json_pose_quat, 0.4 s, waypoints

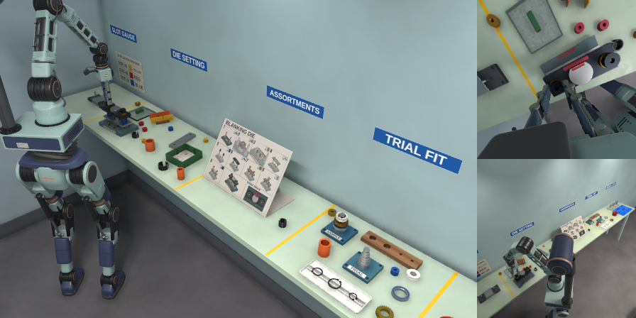R 440 -90 144, 0 0 -100, -76 -64 0, 32. Base. Camera -1578 -991 1089, 84 8 -53, 10 -100 0
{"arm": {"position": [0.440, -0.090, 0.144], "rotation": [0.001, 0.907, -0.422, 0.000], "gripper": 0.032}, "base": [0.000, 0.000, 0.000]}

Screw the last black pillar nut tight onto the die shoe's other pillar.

{"arm": {"position": [0.439, -0.091, 0.143], "rotation": [-0.002, 0.637, -0.771, -0.002], "gripper": 0.000}}
